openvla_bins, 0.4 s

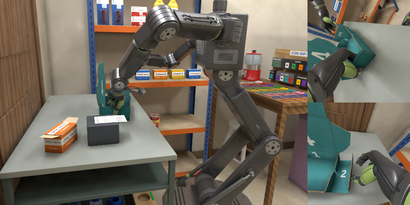R -197 -69 1386, -11 98 -15, -98 -8 19, 43, tips 20 17 124, 23 75 125, 7 75 126, -10 40 67, -21 39 60. L -178 60 1117, -33 91 26, -6 25 -97, 3, tips 17 -36 125, 24 -56 125, 5 -53 124, -10 -43 54, -22 -41 51. Base. Camera 372, 2 -97 -26

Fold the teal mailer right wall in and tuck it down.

127 139 147 113 132 144 115 125 129 128 128 128 128 128 128 128 128 128 128 128 128 128 128 128 128 128 128 128 1 128 128 128 128 128 128 128 128 128 128 128 128 128 128 128 128 128 128
